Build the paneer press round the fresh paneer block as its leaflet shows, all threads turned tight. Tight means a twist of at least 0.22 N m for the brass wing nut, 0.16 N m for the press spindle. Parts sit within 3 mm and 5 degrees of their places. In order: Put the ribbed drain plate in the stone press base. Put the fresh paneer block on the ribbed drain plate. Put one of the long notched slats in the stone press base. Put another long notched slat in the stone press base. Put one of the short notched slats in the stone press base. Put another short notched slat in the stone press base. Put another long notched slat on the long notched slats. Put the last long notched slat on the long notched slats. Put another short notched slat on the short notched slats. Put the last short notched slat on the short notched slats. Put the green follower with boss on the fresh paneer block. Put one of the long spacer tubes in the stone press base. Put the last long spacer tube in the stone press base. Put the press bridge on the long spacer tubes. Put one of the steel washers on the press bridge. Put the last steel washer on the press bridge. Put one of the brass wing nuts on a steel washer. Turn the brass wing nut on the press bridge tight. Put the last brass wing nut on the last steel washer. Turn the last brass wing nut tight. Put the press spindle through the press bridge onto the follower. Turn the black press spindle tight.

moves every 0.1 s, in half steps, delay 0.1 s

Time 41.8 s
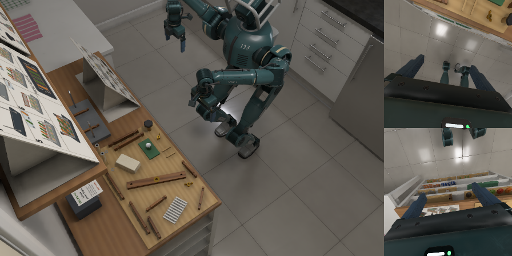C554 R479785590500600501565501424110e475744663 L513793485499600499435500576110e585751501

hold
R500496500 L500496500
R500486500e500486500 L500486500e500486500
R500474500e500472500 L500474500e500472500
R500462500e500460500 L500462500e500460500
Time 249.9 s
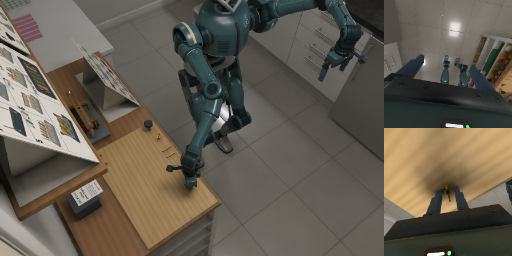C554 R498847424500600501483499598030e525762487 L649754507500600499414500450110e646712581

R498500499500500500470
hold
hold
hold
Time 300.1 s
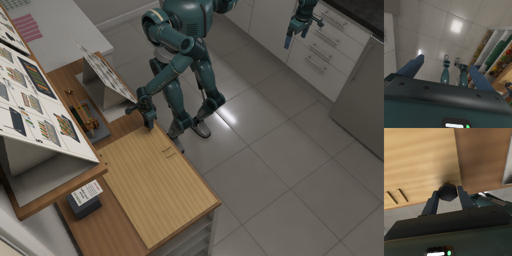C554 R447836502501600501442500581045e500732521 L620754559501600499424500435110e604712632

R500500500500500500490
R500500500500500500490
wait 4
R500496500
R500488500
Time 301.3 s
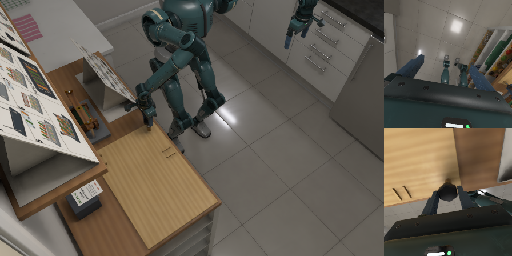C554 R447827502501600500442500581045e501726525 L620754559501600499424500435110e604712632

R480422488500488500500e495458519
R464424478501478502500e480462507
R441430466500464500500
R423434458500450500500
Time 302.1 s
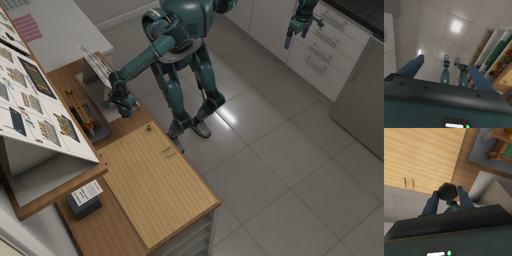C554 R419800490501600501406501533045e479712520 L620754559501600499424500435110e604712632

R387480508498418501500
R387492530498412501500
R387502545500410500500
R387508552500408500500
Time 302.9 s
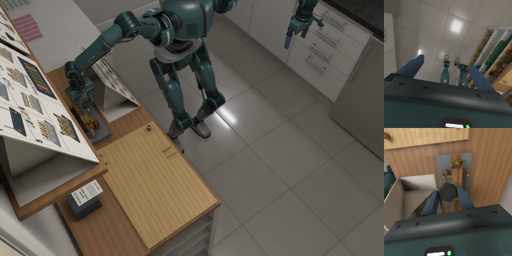C554 R373801506501600501436501423045e433705526 L619754559501600499424500435110e604712632

R442514533501454502500e452518509
R464510522500470500500e471512506
R482504510498486501500
hold
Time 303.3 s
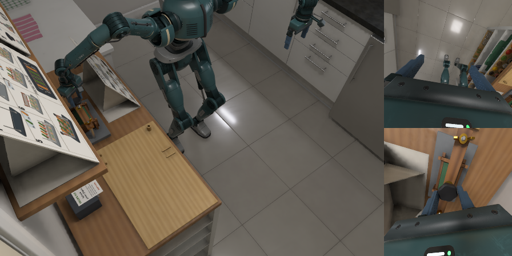C554 R364804511501600501457501410045e425708527 L620754559501600499424500435110e604712632

R500498500
R500498500500500500500
hold
R500500500
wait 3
R498502501
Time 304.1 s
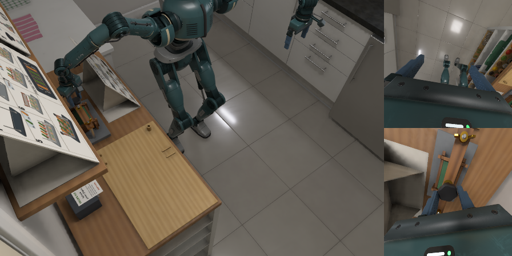C554 R364804511501600501457501410045e425708528 L620754559501600499424500435110e604712632

R498506501
R498508501
R500510500
R500510500
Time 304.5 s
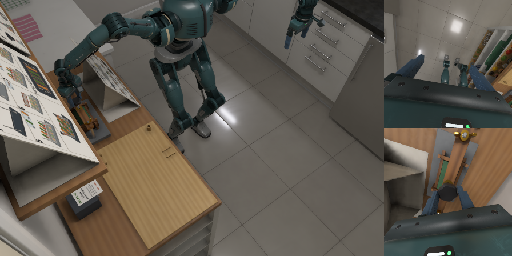C554 R364805511501600501457501410045e424709527 L620754559501600499424500435110e604712632

R500508500
R500506500
hold
hold
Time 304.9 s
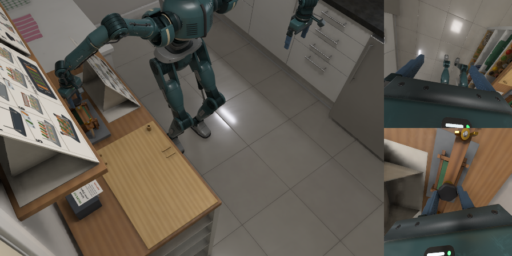C554 R364807511501600501457501410045e424709527 L620754559501600499424500435110e604712632

hold
R500504500
R500508500
R500514500
R500516500
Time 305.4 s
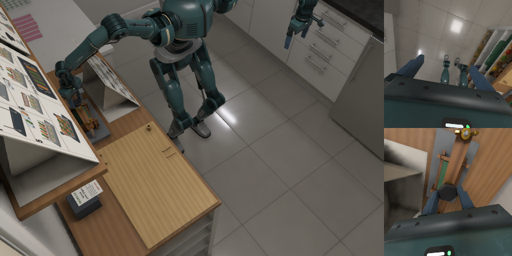C554 R364808511501600501457501410045e423710527 L620754559501600499424500435110e604712632

R500512500
R500508500
hold
hold
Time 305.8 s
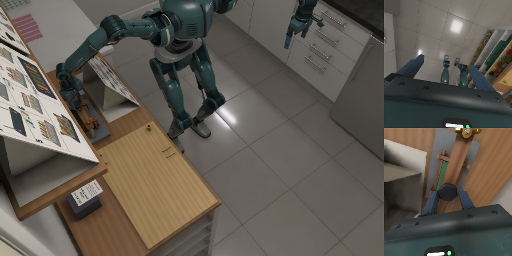C554 R364810511501600501457501410045e422711527 L620754559501600499424500435110e604712632

hold
hold
R501500502500548500500
R501500502500594500500
R501500502500618500500
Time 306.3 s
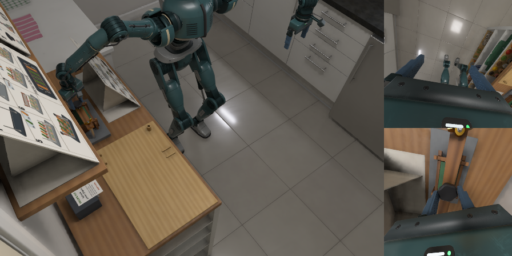C554 R364810511501600501431501428045e424712524 L619754559501600499424500435110e604712632

R503500500500618500500
R503500500500620500500
R503502500500620500500
R502502499500620500500
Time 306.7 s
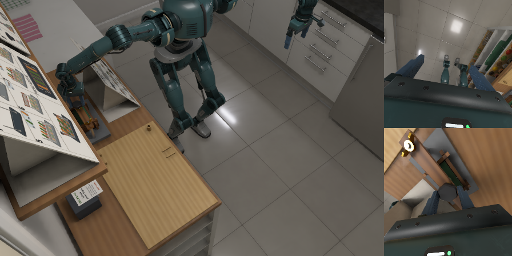C554 R364810511501600501400501506045e429718519 L619754559501600499424500435110e604712632

R502502499500618500500
R502502499500618500500
R502502499500620500500
R502502499500620500500
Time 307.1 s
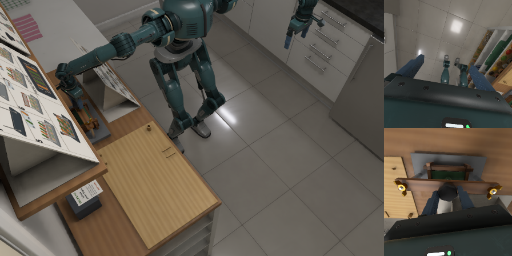C554 R364810511501600501439500579045e432724514 L620754559501600499424500435110e604712632

R502502499500620500500
R500502500500620500500
R500502500500620500500
R500502500500620500500
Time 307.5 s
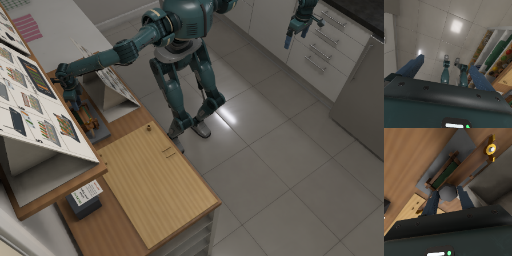C554 R364810511501600500520499598045e434729511 L620754559501600499424500435110e604712632

R500502500500620500500
R500502500500620500500
R500502500500620500500
R500502500500620500500
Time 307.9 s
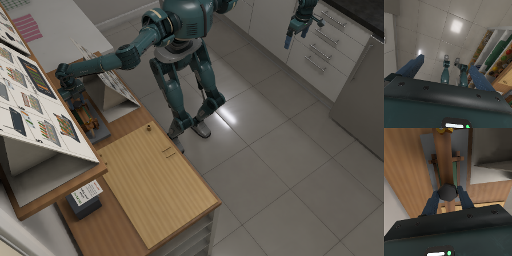C554 R364810511501600500587499549045e436734509 L620754559501600499424500435110e604712632

R500502500500620500500
R500502500500620500500
R500502500500620500500
R501502502500618500500
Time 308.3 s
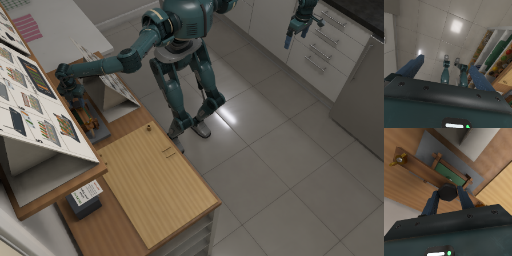C554 R364810511501600500594499465045e437737508 L620754559501600499424500435110e604712632

R501502502500618500500
R501502502500620500500
R501502502500612500500
R501502502500572500500
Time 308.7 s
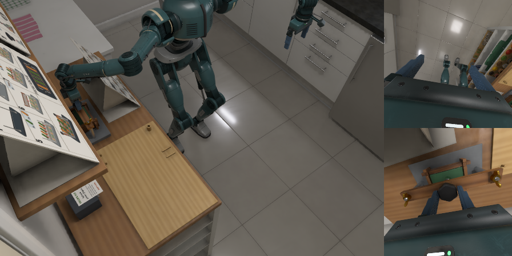C554 R364811511501600500537500407045e437741507 L620754559501600499424500435110e604712632

R503502500500530500500
hold
hold
R503502500500498500510
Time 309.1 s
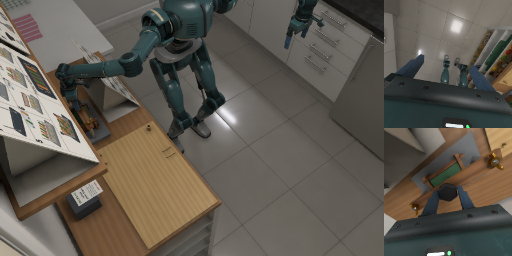C554 R364811511500600500524500403045e437741507 L619754559501600499424500435110e604712632

R503502500500498500507
hold
hold
R497500500500492500500
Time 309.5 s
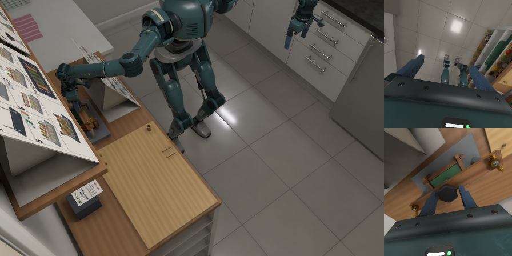C554 R364811511500600500525500403052e438741507 L620754559501600499424500435110e604712632

R500498500500452500500
R500498500500406500500
R500498500500382500500
R500500500500380500500
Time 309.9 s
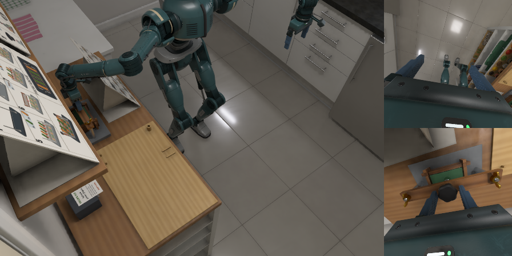C554 R364811511501600500572499431052e437739508 L620754559501600499424500435110e604712632

R500500500500380500500
R500500500501378502500
R500500500500378500500
R500500500500378500500
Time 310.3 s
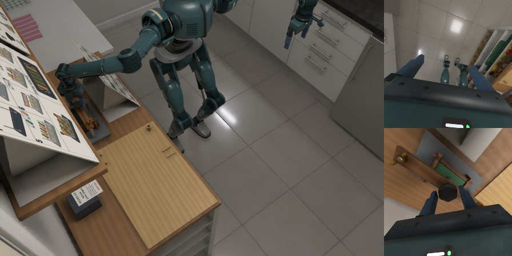C554 R364811511501600500599499510052e436736509 L620754559501600499424500435110e604712632

R500500500500378500500
R500500500500378500500e495474509
R500500500500378500500
R500500500500380500500
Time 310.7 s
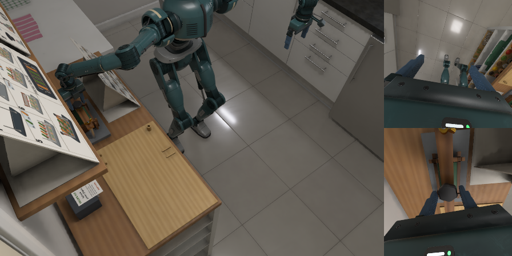C554 R364811511501600500556499583052e435731510 L620754559501600499424500435110e604712632

R500500500500380500500
R500498500500378500500
R500498500500378500500
R500500500498378501500
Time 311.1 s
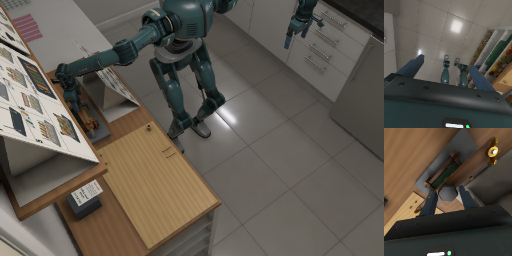C554 R364811511502600501473500596052e433727513 L620754559501600499424500435110e604712632

R500500500498378501500
R500500500500378500500
R498500501500380500500
R498500501500380500500
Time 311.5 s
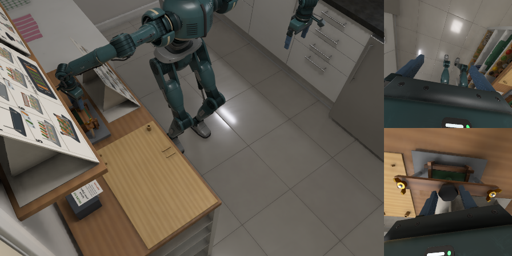C554 R364811511501600501409501541052e430721516 L620754559501600499424500435110e604712632

R501500502500378500500
R502500499500378500500
R500500500500378500500
R500500500500388500500
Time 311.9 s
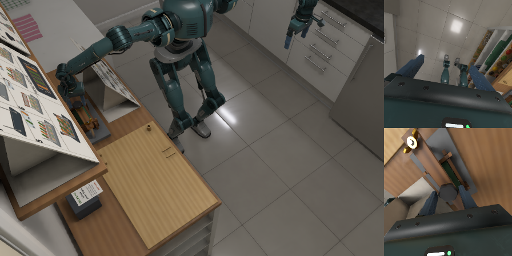C554 R364811511501600501410501456052e427716521 L620754559501600499424500435110e604712632

R500500500500428500500
R500500500500472500500
hold
R500500500500500500500
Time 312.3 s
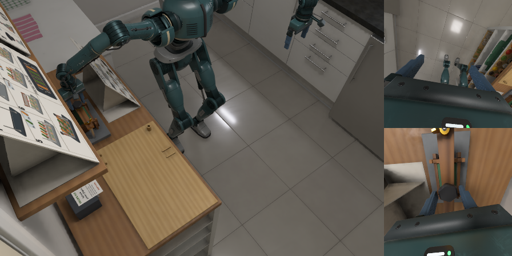C554 R364811511501600501429501429052e425714523 L620754559501600499424500435110e604712632

hold
R500500500500500500487
hold
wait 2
R500500500500508500500
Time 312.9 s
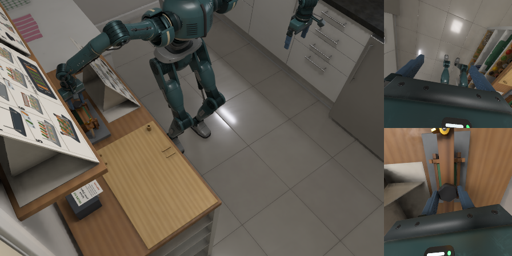C554 R364811511501600501429501429045e425714523 L620754559501600499424500435110e604712632

R500500500500550500492
R500500500500594500500
R500500500500616500500
R500500500500620500500
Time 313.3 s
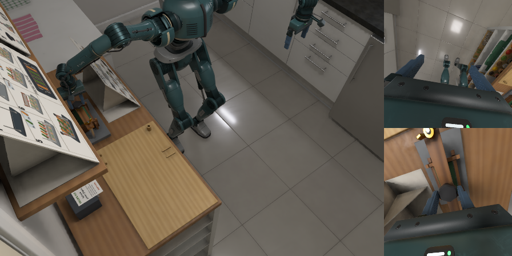C554 R364811511501600501406501467045e428717519 L620754559501600499424500435110e604712632

R500500500500622500500
R500500500500622500500
R500500500500620500500
R500500500500620500500
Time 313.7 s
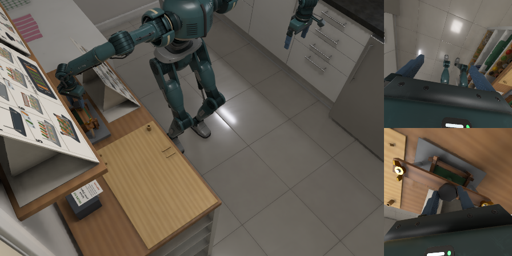C554 R364811511501600500414501551045e431723515 L620754559501600499424500435110e604712632

R500500500500622500500
R500500500500622500500
R500500500500622500500
R500500500500622500500
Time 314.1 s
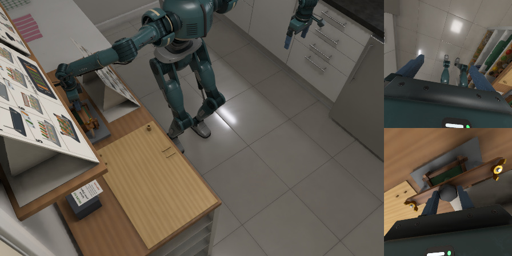C554 R364811511501600500483500599045e434728512 L620754559501600499424500435110e604712632

R500500500500622500500
R500500500500622500500
R500500500500622500500
R500500500500622500500
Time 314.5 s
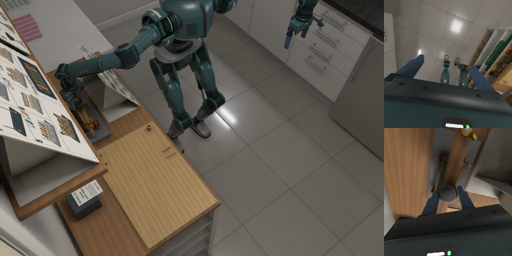C554 R364811511501600500565499576045e435733510 L620754559501600499424500435110e604712632

R500500500500622500500
R500500500500622500500
R500500500500620500500
R500500500500620500500
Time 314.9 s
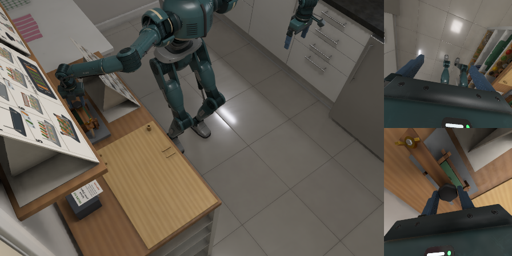C554 R364811511501600500600499499045e437737508 L620754559501600499424500435110e604712632

R501500502500622500500
R501500502500622500500
R501502502500622500500
R503502500500614500500
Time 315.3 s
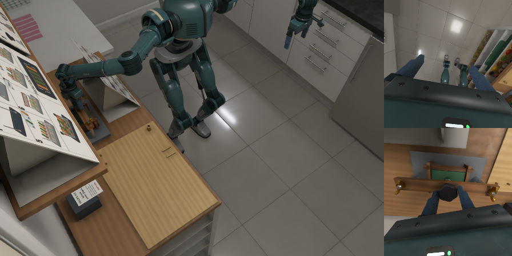C554 R364811511501600500564500423045e437740507 L619754559501600499424500435110e604712632

R503500500500574500500
hold
hold
hold
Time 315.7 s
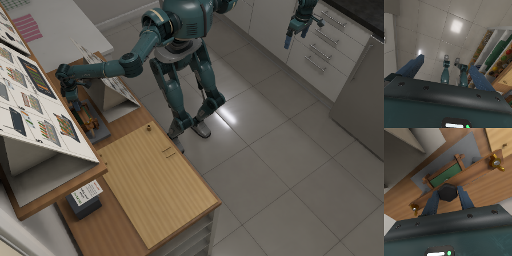C554 R364811511500600500525500403045e438741507 L619754559501600499424500435110e604712632

R503500500500500500510
R503500500500500500507
hold
hold
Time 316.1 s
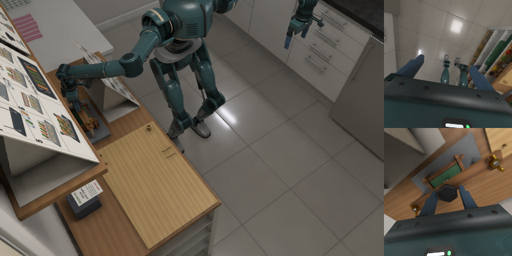C554 R364811511500600500525500403052e438741507 L620754559501600499424500435110e604712632

R497500500502474499500
R497500500500426500500
R500500500500392500500
R501500502500380500500
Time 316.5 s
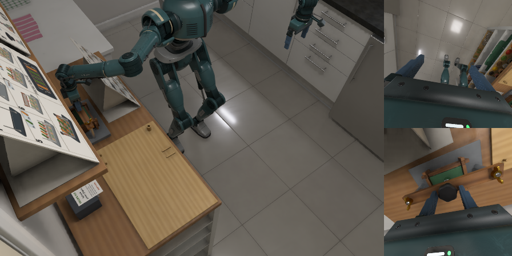C554 R364811511501600500564500423052e437740507 L620754559501600499424500435110e604712632

R500500500500378500500
R500500500500378500500
R500500500500378500500
R500498500500380500500
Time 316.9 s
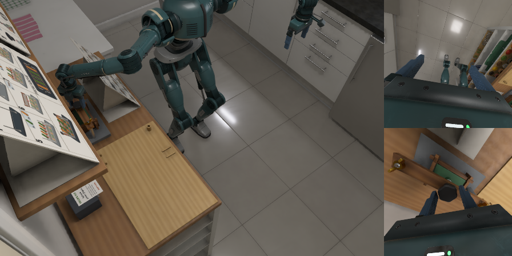C554 R364811511501600500600499500052e437737508 L620754559501600499424500435110e604712632

R500500500500380500500
R500500500500378500500
R500500500500378500500e491474511
R500500500500378500500
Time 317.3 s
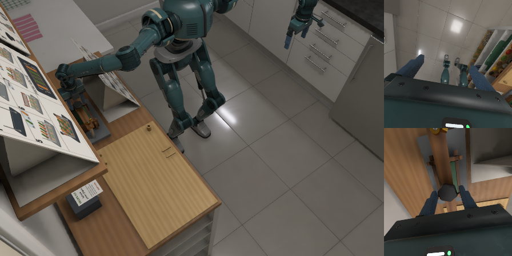C554 R364811511501600500565499576052e435732510 L620754559501600499424500435110e604712632

R500500500500378500500
R500500500500378500500
R500500500500378500500
R500500500498378501500
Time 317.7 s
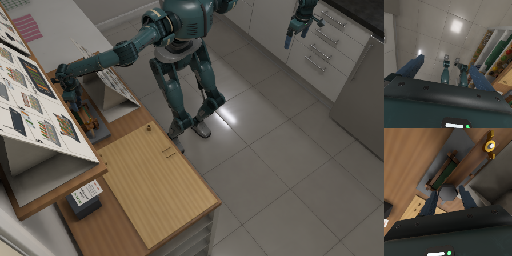C554 R364811511502600501483500599052e433728512 L620754559501600499424500435110e604712632

R500498500498380501500
R500498500500380500500
R500500500500378500500
R498500501500378500500
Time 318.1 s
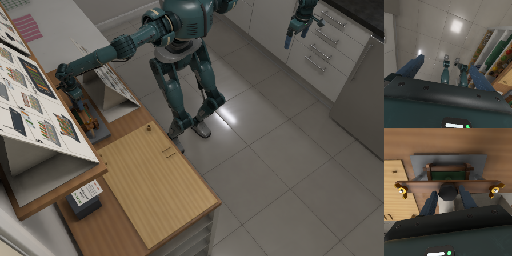C554 R364811511501600501414501550052e431723515 L620754559501600499424500435110e604712632

R498500501500380500500
R500500500500378500500
R500500500500378500500
R500500500500378500500
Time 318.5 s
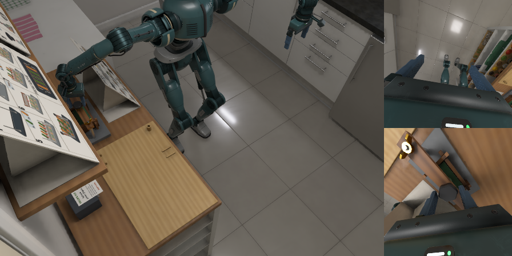C554 R364811511501600501406501466052e427717520 L620754559501600499424500435110e604712632

R500500500500406500500
R500500500500452500500
hold
hold
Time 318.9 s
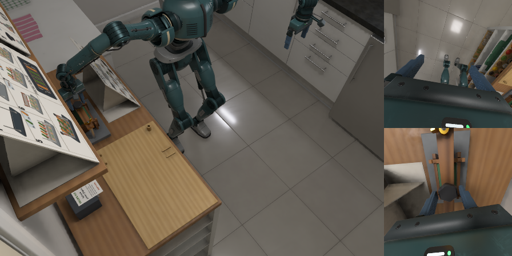C554 R364811511501600501429501430052e425714522 L620754559501600499424500435110e604712632

R500500500500500500487
hold
hold
hold
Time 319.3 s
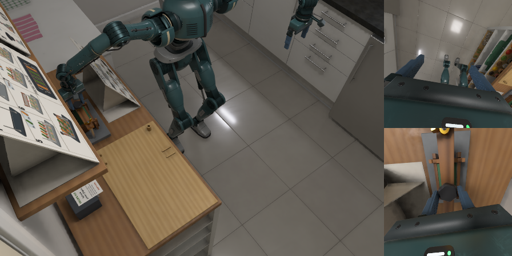C554 R364811511501600501429501429045e425714522 L620754559501600499424500435110e604712632

R500500500500508500500
R502500499500550500492
R502500499500594500500
R502500499500616500500
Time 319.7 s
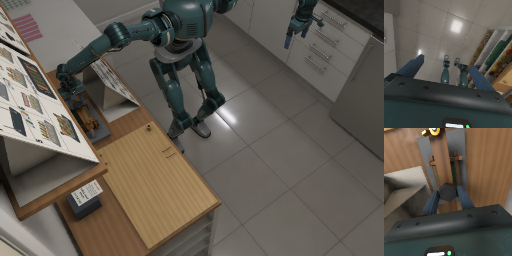C554 R364811511501600501410501457045e427716520 L619754559501600499424500435110e604712632

R502500499500620500500
R502500499500622500500
R502500499500622500500
R500500500500620500500
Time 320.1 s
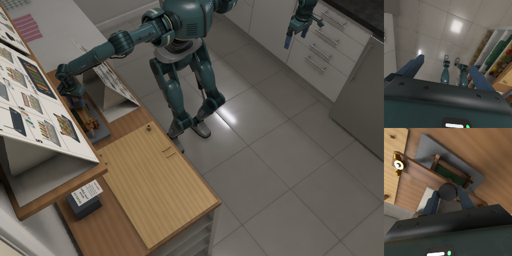C554 R364811511501600501409501541045e431722515 L619754559501600499424500435110e604712632

R500500500500620500500
R500500500500622500500
R500500500500622500500
R500500500500622500500
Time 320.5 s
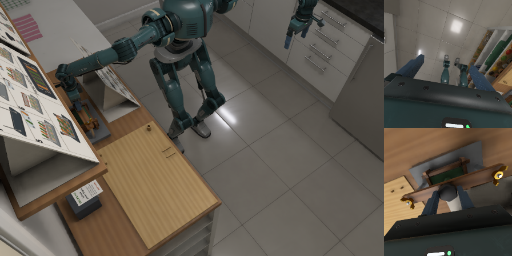C554 R364811511501600500473500596045e433727512 L620754559501600499424500435110e604712632

R500500500500622500500
R500500500500622500500
R500500500500622500500
R500500500500622500500
